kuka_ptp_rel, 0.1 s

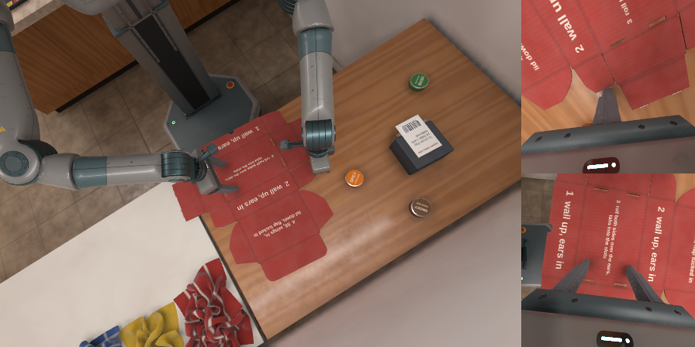R joints 63 27 -92 86 -107 58 -23, 606 -51 18, 4 30 -95, 99 -12 0, 88. L joints 70 19 -97 49 84 -68 99, 739 210 12, 0 1 -100, -91 42 0, 0. Torso joints 834. Base. Camera 950 29 922, -31 2 -95, 54 83 -16

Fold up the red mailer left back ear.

R: PTP_REL {A1 0.00, A2 0.03, A3 0.00, A4 0.06, A5 -0.03, A6 0.00, A7 0.04}
R: GRIP(88.0)
L: PTP_REL {A1 0.14, A2 0.48, A3 0.55, A4 0.39, A5 0.67, A6 -0.21, A7 -0.72}
L: GRIP(0.2)
